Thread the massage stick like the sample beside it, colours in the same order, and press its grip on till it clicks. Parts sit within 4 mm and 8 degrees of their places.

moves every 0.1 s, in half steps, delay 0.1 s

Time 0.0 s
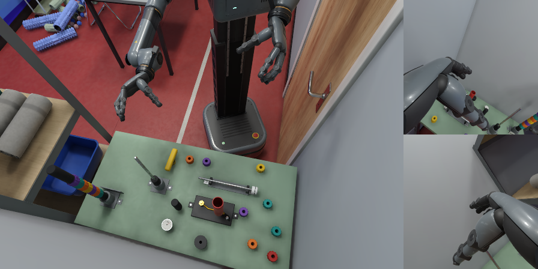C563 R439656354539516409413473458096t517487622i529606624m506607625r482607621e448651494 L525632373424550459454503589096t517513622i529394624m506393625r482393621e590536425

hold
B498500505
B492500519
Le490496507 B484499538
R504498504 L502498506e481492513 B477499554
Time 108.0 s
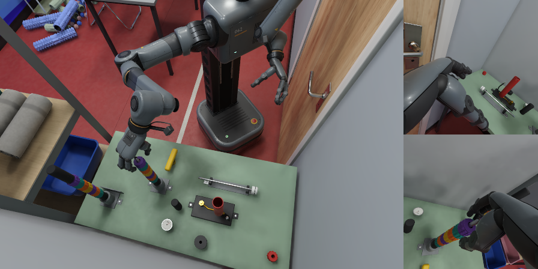C563 R433683321495600499432496427052t516512624i527581625m506582625r487542560e415672416 L547698393439550439430503572096t517513622i529394624m506393625r482393621e593601463

R498498502t500498500i500502500m500501500r500499505
R494498508496496498500
R485496515494490498500i500501500
R476492525490486497500
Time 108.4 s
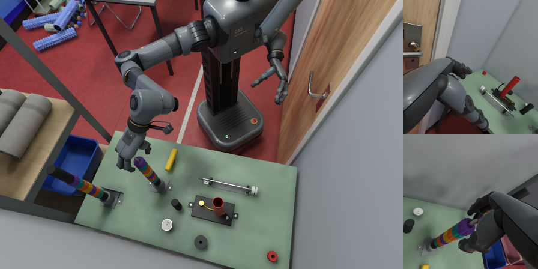C563 R432683322495600498433495426057t516510624i527584625m506583625r487541566e415674417 L547698393439550439430503572096t517513622i529394624m506393625r482393621e593601463

R475484522490484495500
R483478513490486495500
R498470496490486495500
R515462479488484493500
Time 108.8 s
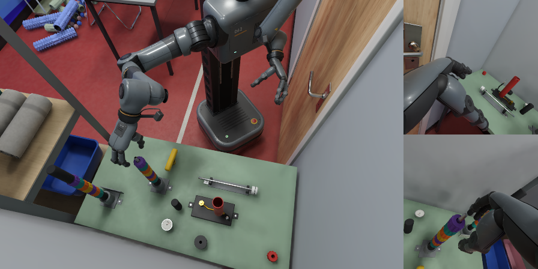C563 R428679325499599489442491419058t516510624i527584625m506584625r487541566e414682422 L547697393439550439430503572096t517513622i529394624m506393625r482393621e593601463

R528464466487484491500
R539476458487486489500
R545494457489488489500e505490484
R549514459489492487500e503494492
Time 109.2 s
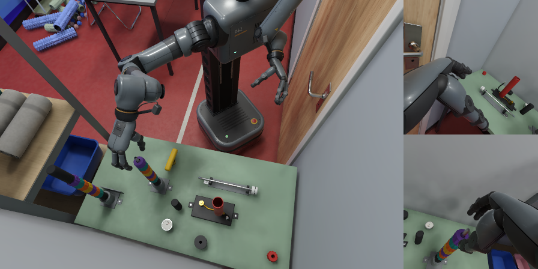C563 R433672319507598482450487414058t516510624i527584625m506584625r487541566e415681418 L547697393439550439430503572096t517513622i529394623m506393625r482393621e593601463

R553534461489496485500
R554554463491500485500
R554568465493508486500
R554578467493518484500
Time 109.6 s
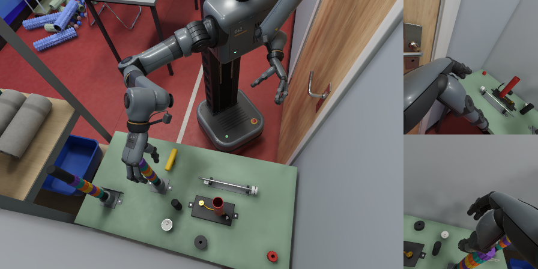C563 R447681309518595475451486414058t516510624i527584625m506584625r487541566e416682416 L547697393439550439430503572096t517513622i529394624m506393625r482393621e593601463

R550582471495524484500
R544580477497528488500e507492482
R533574482499532490500
R523568487501532490500
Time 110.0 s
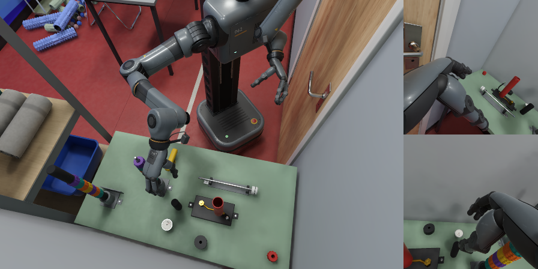C563 R456697303522592469437489423058t516510624i527584625m506584625r487541566e417682414 L547698393439550439430503572096t517513622i529394623m506393625r482393621e593601463

R515558491501532492500
R506552494500530494500
R500548498500530496500
R494546500502532496500e513504479
